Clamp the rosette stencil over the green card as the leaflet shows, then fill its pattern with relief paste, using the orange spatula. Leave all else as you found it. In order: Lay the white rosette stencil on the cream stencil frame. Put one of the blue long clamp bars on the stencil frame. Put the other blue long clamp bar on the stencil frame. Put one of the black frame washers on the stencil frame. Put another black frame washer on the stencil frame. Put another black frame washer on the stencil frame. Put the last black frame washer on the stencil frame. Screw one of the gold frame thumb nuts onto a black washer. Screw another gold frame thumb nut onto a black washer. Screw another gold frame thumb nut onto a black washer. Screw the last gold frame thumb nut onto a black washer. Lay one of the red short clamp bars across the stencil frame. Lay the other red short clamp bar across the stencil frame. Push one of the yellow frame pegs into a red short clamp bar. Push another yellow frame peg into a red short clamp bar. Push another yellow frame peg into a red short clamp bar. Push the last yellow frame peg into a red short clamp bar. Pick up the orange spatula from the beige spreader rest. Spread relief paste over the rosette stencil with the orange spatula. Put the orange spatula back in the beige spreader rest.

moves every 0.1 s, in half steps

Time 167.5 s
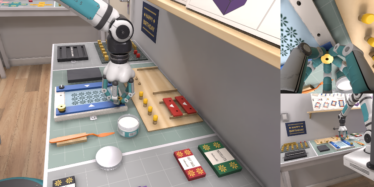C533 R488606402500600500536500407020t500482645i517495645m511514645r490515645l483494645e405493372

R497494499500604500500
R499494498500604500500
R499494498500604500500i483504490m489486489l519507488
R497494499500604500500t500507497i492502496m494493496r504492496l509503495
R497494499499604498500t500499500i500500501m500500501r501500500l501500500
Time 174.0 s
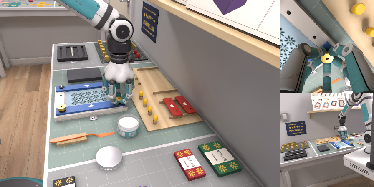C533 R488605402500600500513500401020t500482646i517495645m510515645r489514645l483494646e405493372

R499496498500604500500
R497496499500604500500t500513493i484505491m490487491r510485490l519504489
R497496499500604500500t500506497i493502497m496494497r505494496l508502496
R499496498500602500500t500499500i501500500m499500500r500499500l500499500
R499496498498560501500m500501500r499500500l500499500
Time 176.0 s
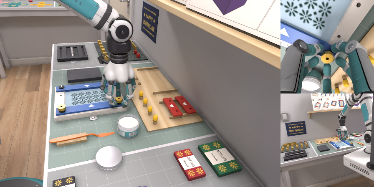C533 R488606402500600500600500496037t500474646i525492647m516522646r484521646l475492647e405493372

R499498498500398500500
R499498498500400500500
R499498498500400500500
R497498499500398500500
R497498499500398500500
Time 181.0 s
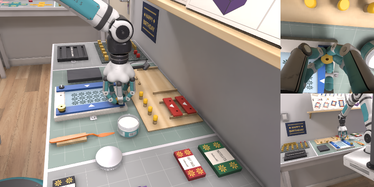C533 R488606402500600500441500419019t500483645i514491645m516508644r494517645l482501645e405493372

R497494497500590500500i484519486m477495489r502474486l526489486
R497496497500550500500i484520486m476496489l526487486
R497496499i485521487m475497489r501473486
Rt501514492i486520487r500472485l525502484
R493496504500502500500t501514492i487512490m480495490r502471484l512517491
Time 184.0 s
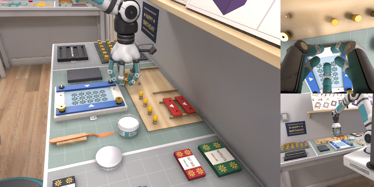C533 R492596422500600500433500426033t500475646i524493647m514520647r486520647l477492647e407495378

R476498589502464499500
R482498590499464498500
R496502585500466500500
R512510576502470499500
R521518560502474499500
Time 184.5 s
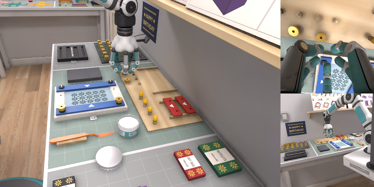C533 R490597445501600499459500409033t500475646i524493647m514520647r486520647l477492647e411500388

R519528540500482500500
R514534523501490502500
R507532508
R502526499502498499500
R499518496
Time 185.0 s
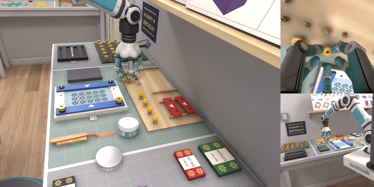C533 R493606450500600499466499406033t500475646i524493647m514520647r486520647l477492647e416506394

R499510496
R499504496
hold
hold
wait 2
R499506498
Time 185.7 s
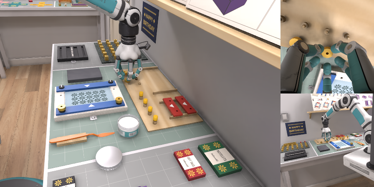C533 R493607450500600500466500406033t500475646i524493647m514520647r486520647l477492647e417506394

R499514498
R500516500
R500512500t500501500i498500500m499499500r501498500l502501500
R499508498t500505500i495501500m497496500r503496500l505502500
Rr503496500l505502500
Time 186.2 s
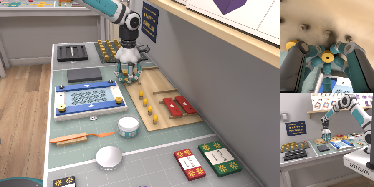C533 R493611450500600500466500406028t500478646i521493647m513518647r487518647l479493647e418507394

R499500498t500505500i495502500m497496500r503496500l505501500
Rt500502499i497501498m498497498r502497498l504501498
Rt500507496i489504494m493490494r507490494l511504494
Rt500513493i482506489m489484489r512484489l519506489
Rt500515492i479507488m487482487r513483487l521507487
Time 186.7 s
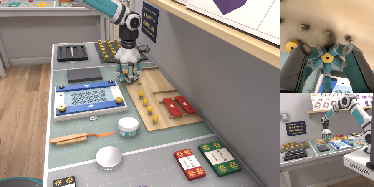C533 R493611450500600500466500406020t500482646i518494646m511515646r490514646l484495646e418508395

R499494496500496500500t500514492
R494490495500488500500r512484488
R488486495500472500500l520506487
R481484493499452498500
R474482489499430498500
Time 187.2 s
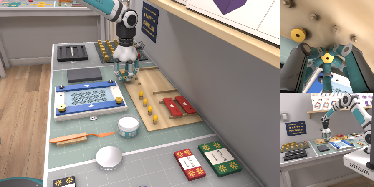C533 R490609449501600499494499400020t500482645i517494646m511515646r490514645l484495646e415505393

R467480489498414501500
R465480490499406503500
R465482488499404503500
R465484488498404501500l520505487
R465482488498404501500
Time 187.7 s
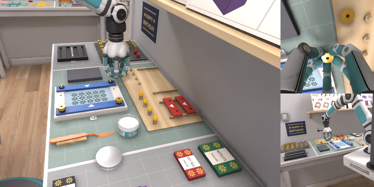C533 R480604447501600498574498433020t500482645i517494646m511515646r490514645l484495646e408499390

R465484488499404503500
R464488484499404503500
R463492482499402503500
R462494480499402503500
R462496479499404503500
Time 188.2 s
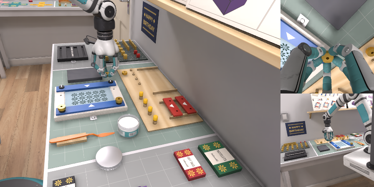C533 R470602442501600498598499519020t500482645i517494646m511515646r490514645l484495646e400494385

R461498477501404502500
R461498477501404504500
R461496477499404504500
R463496476499404503500
R463498476501402502500i480506487r513485488l519505488
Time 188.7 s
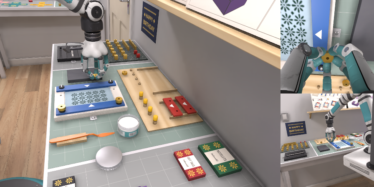C533 R459602436500600499544501590020t500482645i517494646m511515646r490514645l484495646e393490379

R461498477501402502500
R461498477501404502500
R461498477501404502500
R462498479501404502500
R460498479500404500500
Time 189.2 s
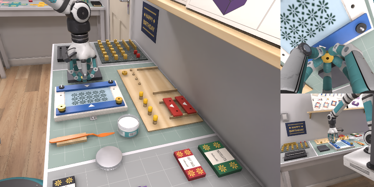C533 R449602431500600500455500589020t500482645i517494646m511515646r490514645l484495646e385487373

R460498481500404500500
R460496481501402502500
R460496481501402502500
R461496483500404500500i480507487r511484488l520503488
R461498483500404500500
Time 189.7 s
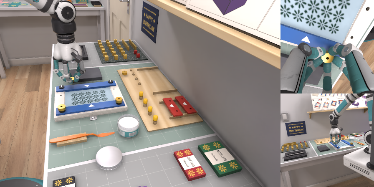C533 R438601426500600500402500518020t500482645i517494646m511515646r490514645l484495646e377486366

R463498482500404500500
R464500484500408500500
R469502487501424502500r513486489l519506488
R477504488501442502500
R487504492500462500500
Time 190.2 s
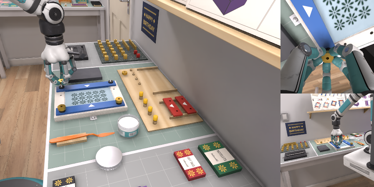C533 R430602423500600500414500449020t500482645i518496646m510515646r489513645l484493646e371485360

R494504495500482500500
R497502497500494500500t500511494i482503490m491485490r513490492l515506491
R499500498t500509495i485501492m493487492r511492494l512506493
hold
Rm491488492r510490493l513504493
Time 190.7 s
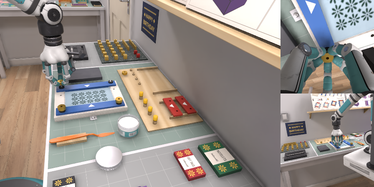C533 R429603423500600500417500445020t500482645i517492646m512514646r491515646l483496646e371485360

Ri486506492r508489493l514502493
hold
R501500497t500511495i485507491m489488491r508488492l516502492
R501504497t500511494i484506490l516502491
R501506497m489487491r509488491
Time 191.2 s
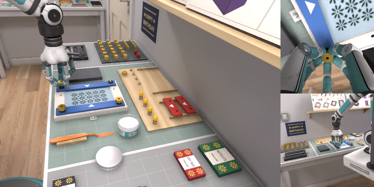C533 R429604423500600500416500445020t500482646i517493646m511515646r490514646l483495646e371485360

R501506497i483506490l517503491
R501504497t500512494m489486490r510487491l517503490
Rl518503490
Rt500513493i482507489m489485489r511486490l519504489
Rt500514492i481507488m488484488r512485489l520504488
Rm488483488
R499500498500522500500t500515491i480508487m487482487r513484488l522504487
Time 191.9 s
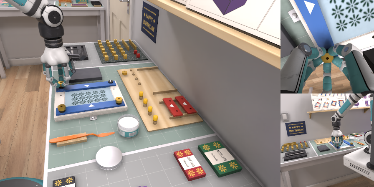C533 R429604423500600500416500445020t500482646i517494645m511515646r490514646l483495646e371485361

R499500498500564500500i479508486
R501498497500594500500
R501498497502604499500
R501500497502604499500
R499498498500604500500r512483487
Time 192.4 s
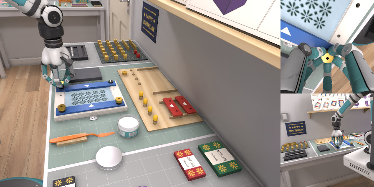C533 R429605423501600500403500523020t500482645i517494645m511515646r490514646l483495646e371485361

R499498498501604502500
R499500498501604502500
R499498498500604500500
R499498498500604500500
R499498498500604500500
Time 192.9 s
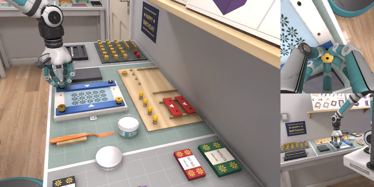C533 R429605423500600500466500594020t500482645i517493645m511515645r490514645l483495646e371485361

R499498498500604500500i480509486m487483487r511483488l522503486
R499498498500604500500
R499498498501604502500
R499498498501604502500
R499498498500604500500
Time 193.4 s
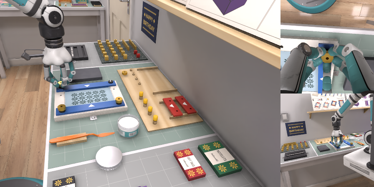C533 R429605423500600500560500580020t500482645i517495645m510515645r489514646l484494646e372485361

R499498498500604500500
R500498500502604499500
R500498500502604499500i479505487m488482487r515485488l521507486
R500498500500604500500
R500498500500604500500
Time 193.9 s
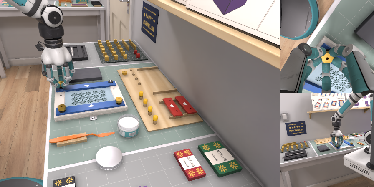C533 R429605423500600500600500494020t500482645i517496645m509516645r488513646l484493646e372485361

R500498500500604500500i479504487m489481487r516486487l521508486
R499498498502604499500
R501498497502604499500
R502498499500604500500
R500498500500604500500
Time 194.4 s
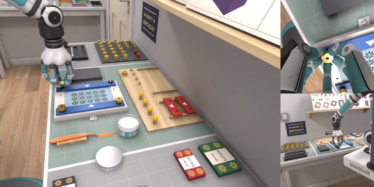C533 R429605423500600500550500413020t500482645i517493645m511514645r490514646l483496646e372485361

R500498500502604499500
R502498499502604499500t500510495i486505492m491488492r508489493l515503492
R502498499500604500500t500502499i497502499m498497499r501497499l504500499
R502498499500584500500t500499500i500501500m500501500r499500500l500499500
R501498497500508500500i500500499l499499500
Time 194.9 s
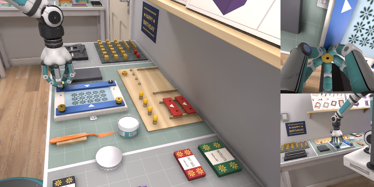C533 R429605423500600500460500408023t500481646i518493646m513515646r490516646l482496647e371485361

R501498497500434500500t500499499i500500499m500500499r500500499
R499500498500402500500i501500499m500500499r500500499l500500499
R499500498500396500500t500497499i503499499m502502499r499503499l497499499
R501498497500394500500t500494501i506498501m504505500r497505500l493498500
R501498497500396500500r496505500l493497500
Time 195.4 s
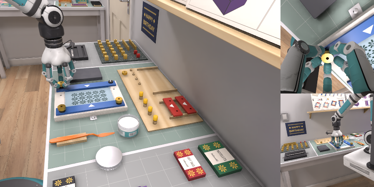C533 R429605423500600500541500409029t500477645i521492645m514518645r488518645l479494646e371485361

R499500498500396500500i504500501m502503501r497503501l496498501
R499500498500396500500
R501498497500396500500
R501498497500396500500
R499498498501396502500
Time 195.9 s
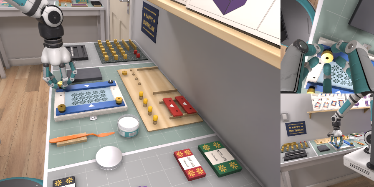C533 R429605423501600500599499484037t500474646i525492646m516521646r485522646l474492647e371485361

R499500498501396502500
R502500499500396500500
R502498499500398500500
R499498498500398500500
R499500498500396500500
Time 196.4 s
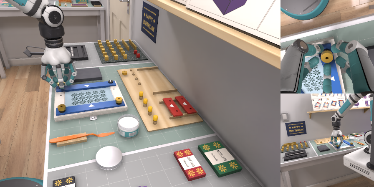C533 R429605423500600500568500573037t500474646i525492646m516521646r485522646l475492647e372485361

R499498498500396500500
R501498497500396500500
R501498497500396500500
R499500498500396500500
R499500498500396500500
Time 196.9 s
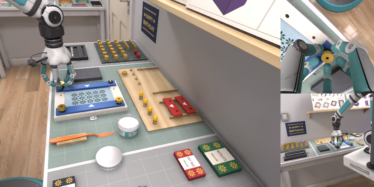C533 R429605423500600500476500597037t500474646i525492646m516521646r485522646l475492647e372485361

R499498498500396500500
R501498497502396499500
R502498499502396499500
R499500498500398500500
R499500498500398500500
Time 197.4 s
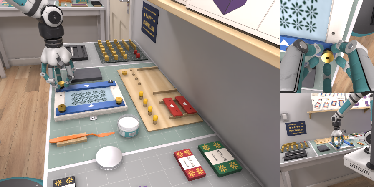C533 R429605423500600500406500534037t500474646i525492646m516521646r485522646l475492647e371485361

R499498498500396500500m499500500r500499500l501500500
R501498497500396500500t500503500i497501500m497497500r502497500l505501500
R501498497500398500500t500504500i496501500r503496500
R499500498500428500500m497497500r503496500l505502499
R499500498500470500500t500504500i496501500m497496500r503496500l505502499
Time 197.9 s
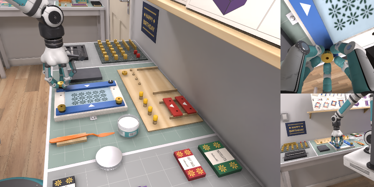C533 R429605423500600500415500448029t500478646i522493646m513518646r487518647l479493647e372485361

Rt500504500i496501500r502496500l504501500
Ri496501500m498497500
Rt500502499i496501498m497496498r503496498l505501498
R501498497502532499500t500506497i491503495m494492495r507491494l510503494
R501498497502574499500t500510494i486505491m491488491r510487490l515505490
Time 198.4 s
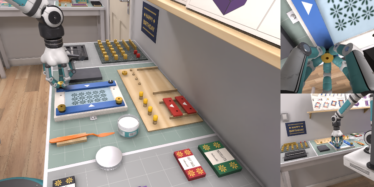C533 R429605423500600500411500454022t500481646i518494646m511515646r489515646l482495646e371485361

R501498497500596500500m491488491
R501496497500602500500t500511494i485505491m490487490r510485490l516505490
R501496497500604500500t500513493i482506489m488484488r512483488l519506488
R499496498500604500500t500514492i481506488m487484487r512482486l520506487
R499496498500604500500
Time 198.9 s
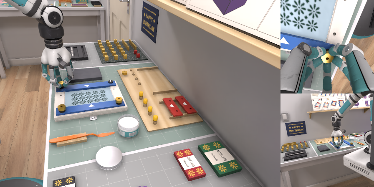C533 R429605423500600500411500546020t500482645i518494645m511514645r490514645l483495645e371485361

R499496498500604500500r512483487
R499496498500604500500r513483487
R499496498501604502500
R499496498501604502500
R499496498500604500500
